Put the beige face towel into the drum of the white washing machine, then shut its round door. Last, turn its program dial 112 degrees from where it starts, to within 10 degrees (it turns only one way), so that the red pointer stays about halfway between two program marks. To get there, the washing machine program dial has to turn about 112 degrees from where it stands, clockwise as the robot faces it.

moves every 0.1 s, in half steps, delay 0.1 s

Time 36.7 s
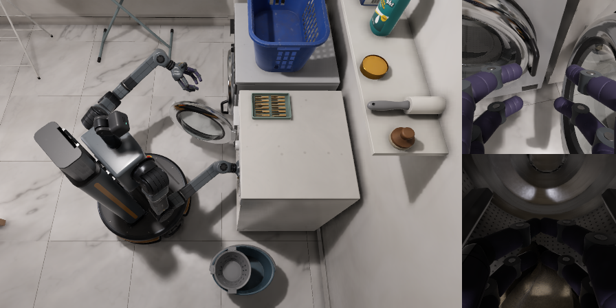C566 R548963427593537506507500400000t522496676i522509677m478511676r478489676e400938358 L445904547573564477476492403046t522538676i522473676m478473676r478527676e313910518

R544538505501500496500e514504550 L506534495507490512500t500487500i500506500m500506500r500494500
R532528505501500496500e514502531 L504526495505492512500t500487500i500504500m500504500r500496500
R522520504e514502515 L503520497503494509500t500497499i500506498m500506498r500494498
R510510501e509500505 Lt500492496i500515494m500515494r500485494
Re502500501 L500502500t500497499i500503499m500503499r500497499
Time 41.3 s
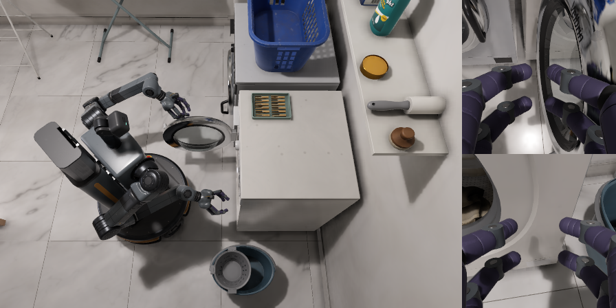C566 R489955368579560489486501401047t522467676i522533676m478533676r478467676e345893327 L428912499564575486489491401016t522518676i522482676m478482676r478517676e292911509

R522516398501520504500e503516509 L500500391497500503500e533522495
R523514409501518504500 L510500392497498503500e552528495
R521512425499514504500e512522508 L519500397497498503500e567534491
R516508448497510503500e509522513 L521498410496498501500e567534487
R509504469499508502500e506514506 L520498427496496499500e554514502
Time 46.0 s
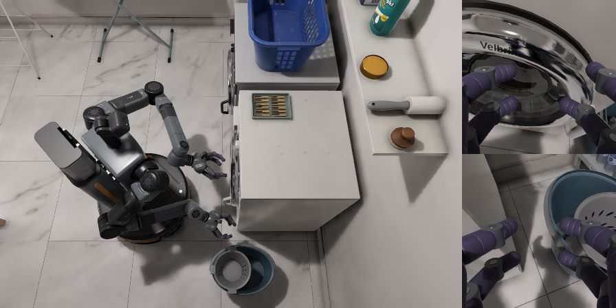C566 R497961336573564475467500406047t522467676i522533676m478533676r478467676e347897329 L484903411587548500509484402076t525559676i522464676m478464676r478536676e389874510

L478440525517504472500t498482500e498386520
L490442526516502474500e499392510
L501452523515502479500e498406501
L508460523512502483500e497396489
L510464522512502483500e494374477
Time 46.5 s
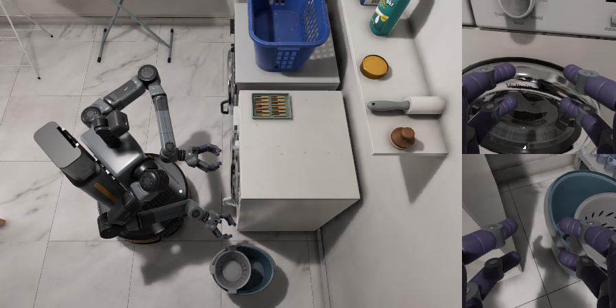C566 R497961336573564475467500406047t522467676i522533676m478533676r478467676e347897329 L480888417597526502503497400054t522537676i522463676m478463676r478537676e389845515

L513464519512502483500e496366459
L516470517511502485500e495370442
L518472518509502484500e491374426
L522472517509502484500e490380409
L530470518511502485500e487388392
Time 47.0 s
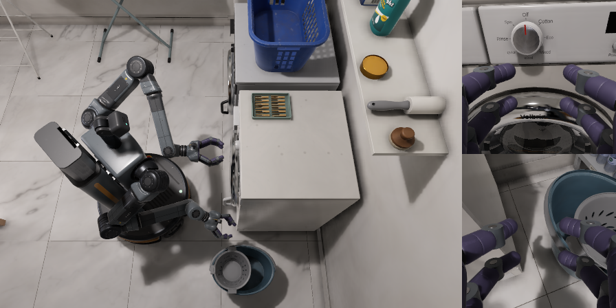C566 R497961336573564475467500406047t522467676i522533676m478533676r478467676e347898329 L485878422600509501501506400054t522537676i522463676m478463676r478537676e387810502

L536470519510500486500e486402381
L547472518507500492500e489438411
L556474515e496476457
L555484512e503496482
L546492506500500500500e507502483
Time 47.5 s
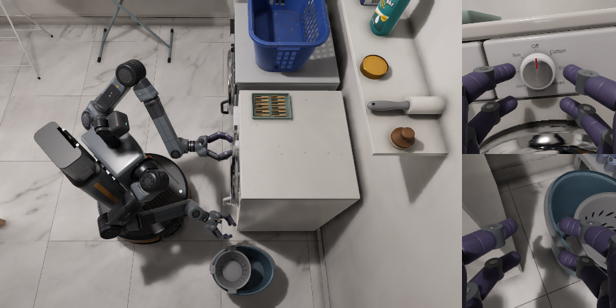C566 R497961336573564475467500406047t522467676i522533676m478533676r478467676e347897329 L497871427600500501501512401054t522537676i522463676m478463676r478537676e384790479

L533494502e507502485
L523496501e505502489
L512500502
hold
L502500501
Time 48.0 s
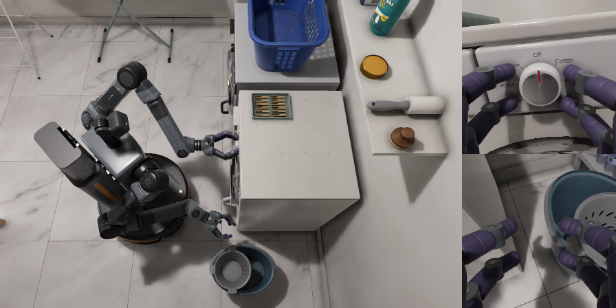C566 R497961336573564475467500406047t522467676i522533676m478533676r478467676e347897329 L504870427600500500500512401054t522537676i522463676m478464676r478537676e386790476

hold
Lt500497500i500502500m500502500r500498500
Lt500494500i500505500m500505500r500495500
hold
Lt500494500i500505500m500505500r500495500
Lt500494500i500505500m500505500r500495500
Lt500494499m500505500r500495500
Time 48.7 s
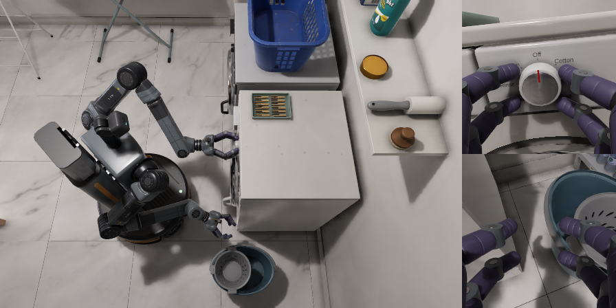C566 R497961336573564475467500406047t522467676i522533676m478533676r478467676e347897329 L504870427600500500500512401042t522530676i522469676m478469676r478531676e386790476

Lt500499499i500504500m500505500r500495500
Li500504500m500505500r500495500
Li500504500m500505500r500495500
Li500505500m500505500r500495500
Lt500499500i500499500m500505500r500495500
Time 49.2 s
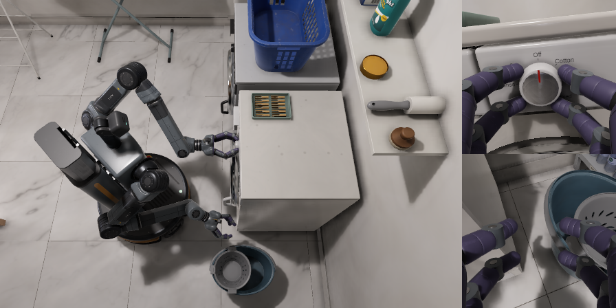C566 R497961336573564475467500406047t522467676i522533676m478533676r478467676e347897329 L504870427600500501500512401038t522530676i522473676m478476676r478524676e386790476

Li500499500m500505500r500495500
Lm500505500r500495500
Lm500505500r500499500
Lt500497499i500504499m500503499r500497499
Lt500489497i500515496m500513495r500485495
Lt500481494i500526491m500524489r500474489
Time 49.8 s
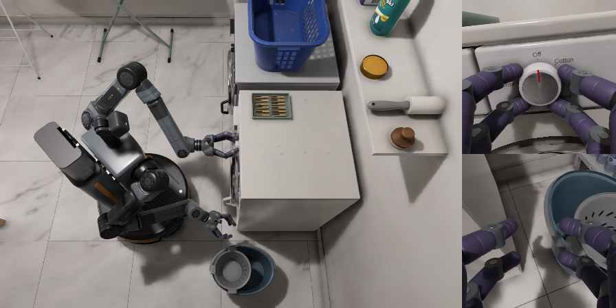C566 R497961336573564475467500406047t522467676i522533676m478533676r478467676e347897329 L504870427600500500500512401038t522530676i522472676m478481676r478521676e386790476

Lt500478492i500530488m500527487r500471486
Lm500524488
L501498502525500499500m500523489r500474487e498492485
L501498502556500500500e498494487
L500498500577500500500t498480493m500520490r500476488e499500502
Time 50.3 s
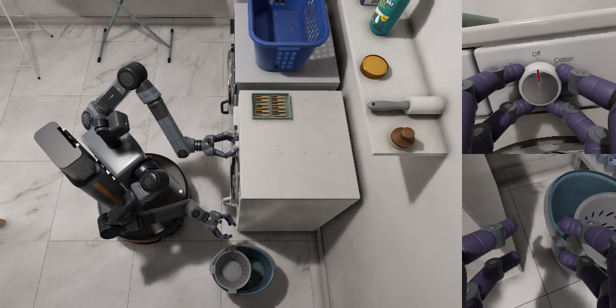C566 R497961336573564475467500406047t522467676i522533676m478533676r478467676e347897329 L504870427600500500500519402033t524527675i522475675m478487674r478516674e386790475

L501498498587500501500e500502506
L501498498594500501500e499498496
L501500496596500502500e499498496
L499502496596500502500e501504504
L500502494596500502500e501500496
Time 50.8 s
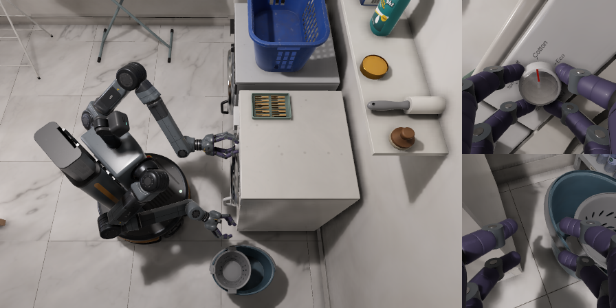C566 R497961336573564475467500406047t522467676i522533676m478533676r478467676e347897329 L504870428600500501501584446033t524526675i522474675m478487674r478515674e386789475

L500504494596500502500e502498492
L500506494593500503500e504504499
L500508494587500503500e502502492
L500510494568500502500e503502490
L500512494549498502500i501531488m501521490r501479490e506504495
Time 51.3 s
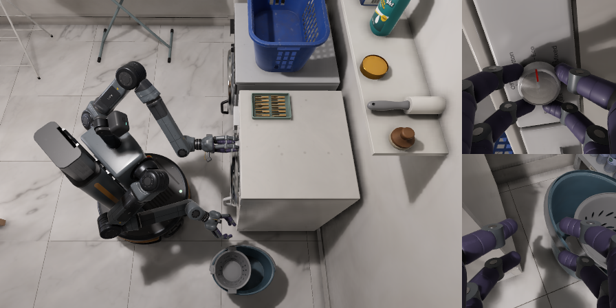C566 R497961336573563475467500406047t522467676i522533676m478533676r478467676e347897329 L504868428600499501501596529033t524526675i522473675m478486674r478514674e385789475

L500512494526500504500e504504499
hold
hold
L497514495501500502500t498485495i501525491m501518492r501483492
L494514494t499494498i500510497m500507497r500493497
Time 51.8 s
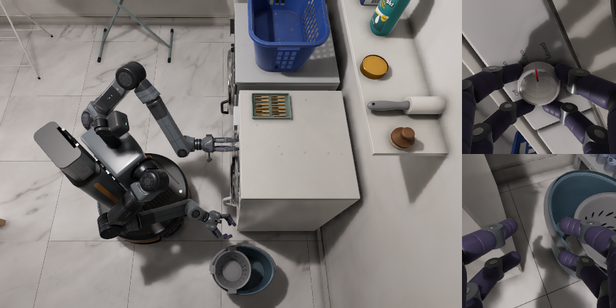C566 R497961336573564475467500406047t522467676i522533676m478533676r478467676e347897329 L504868428600499501501587550033t524526675i522473675m478486674r478514674e385789475

L489514495t500501500i500499500m500499500r500501500
L483512495t500502500i500499500m500498500r500502500
L471510493500502506500t500504500i500498500m500498500r500504500
L462504493499506510500t500505500i500499499m500498499r500504500
L449496495498508514500t499511501i500490500m500483500r500520501
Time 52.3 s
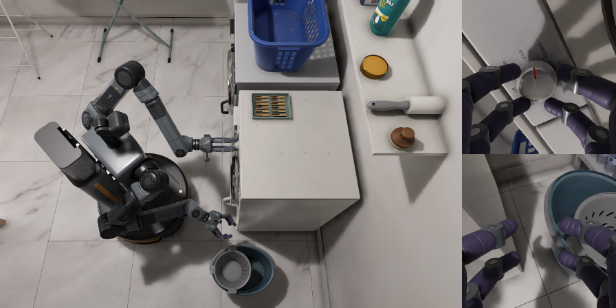C566 R497961336573564475467500406047t522467676i522533676m478533676r478467676e347897329 L501869428600501500499586551040t524529675i522470676m478480676r478517674e384788475

R500500500 L437486500497510518500t499519501i500482500m500470499r500527501
L435474501499512518500m500474500r500525501
L439470502499512518500t499508500i500492500m500486500
L450474499497510516500
L463478499498508512500e441482528
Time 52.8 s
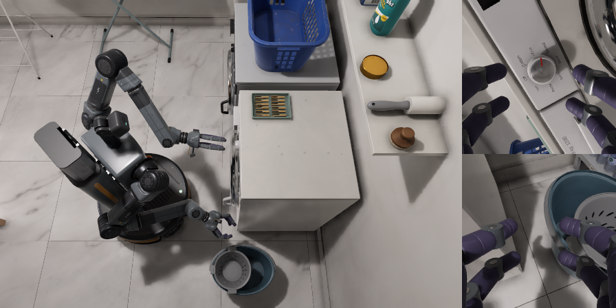C566 R497961336573564475467500406047t522467676i522533676m478533676r478467676e347897329 L484864427598516490491586550075t523547676i522453676m478453675r478545676e366778483

L479488500500504508500e468496524
L494496500r500501500e488500511
Le499500502
hold
hold
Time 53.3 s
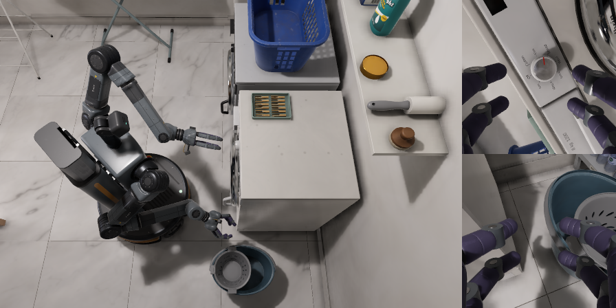C566 R497961336573564475467500406047t522467676i522533676m478533676r478467676e347897329 L481862427597521488488586550075t522547676i522453676m478453676r478547676e358775487

hold
hold
hold
hold
hold
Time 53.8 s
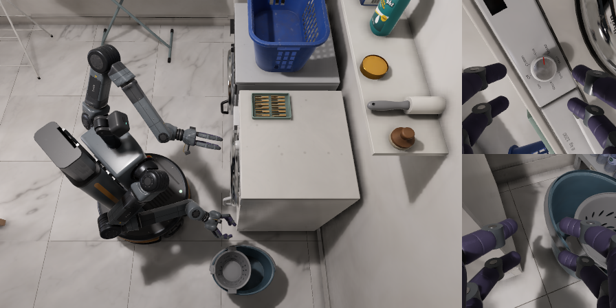C566 R497961336573564475467500406047t522467676i522533676m478533676r478467676e347897329 L481862427597521488488586550075t522547676i522453676m478453676r478547676e358775487

hold
hold
hold
hold
hold
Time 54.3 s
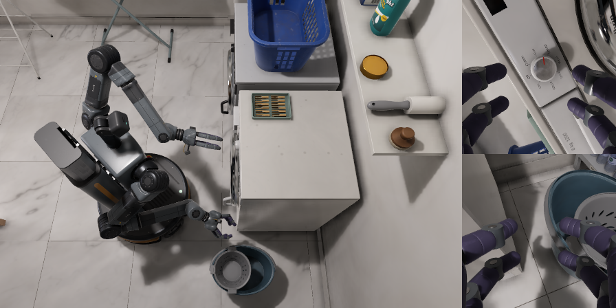C566 R497961336573564475467500406047t522467676i522533676m478533676r478467676e347897329 L481862427597521488488586550075t522547676i522453676m478453676r478547676e358775487

done
